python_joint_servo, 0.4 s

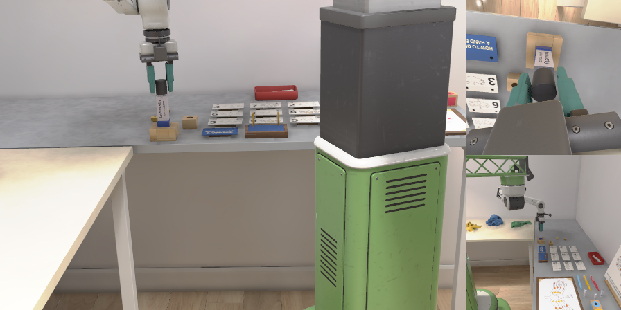R joints -96 90 108 117 -82 -75 163, 607 231 139, -1 0 -100, 9 100 0, 37. Torso joints 449. Base. Camera -1013 587 509, 90 -30 -33, -33 -94 -4
arm.servo_j([-1.679, 1.569, 1.880, 2.036, -1.426, -1.302, 2.853])
arm.gripper.move(0.037)
torso.move(0.449)
base.move(0.000, 0.000, 0.000)

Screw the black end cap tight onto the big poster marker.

arm.servo_j([-1.692, 1.535, 1.847, 2.037, -1.415, -1.345, 2.256])
torso.move(0.446)
